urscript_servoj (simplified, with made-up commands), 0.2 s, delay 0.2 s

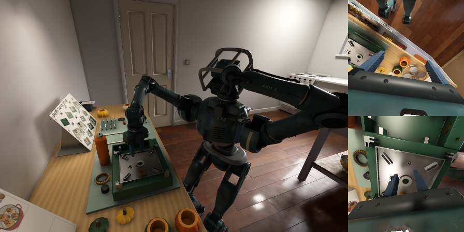R joints 127 32 -125 95 -60 76 138, 481 -166 128, 1 0 -100, -100 -2 -1, 40. L joints 155 42 -110 107 142 -102 62, 308 171 327, 0 0 -100, 0 100 0, 110. Torso joints 315. Base. Camera 777 419 618, -62 -67 -42, -74 67 2
right: servoj([2.2241, 0.5528, -2.1838, 1.6512, -1.0408, 1.3228, 2.4165])
right: rq_move(162)
left: servoj([2.6966, 0.7289, -1.9184, 1.8623, 2.4704, -1.7780, 1.0821])
left: rq_move(0)
set_torso([0.315])
set_base([0.000, 0.000, 0.0000])

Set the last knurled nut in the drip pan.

right: servoj([2.2451, 0.8256, -2.1850, 1.7059, -1.1503, 1.4303, 2.2176])
left: servoj([2.6964, 0.7291, -1.9187, 1.8626, 2.4695, -1.7782, 1.0818])
